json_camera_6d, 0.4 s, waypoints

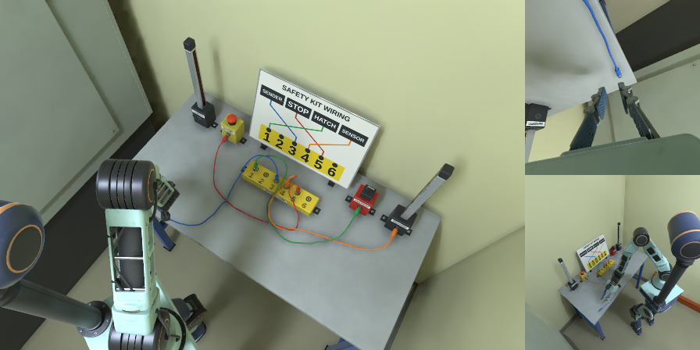R -395 43 1286, -44 -6 90, -74 60 -32, 29. Base. Camera 2088, 1 -46 -89
{"arm": {"position": [-0.395, 0.043, 1.286], "rotation": [0.516, 0.801, 0.304, -0.735, 0.596, -0.323], "gripper": 0.029}, "base": [0.000, 0.000, 0.000]}

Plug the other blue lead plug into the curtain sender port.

{"arm": {"position": [-0.425, 0.056, 1.314], "rotation": [0.556, 0.751, 0.357, -0.665, 0.659, -0.351], "gripper": 0.029}, "base": [0.000, 0.000, 0.000]}
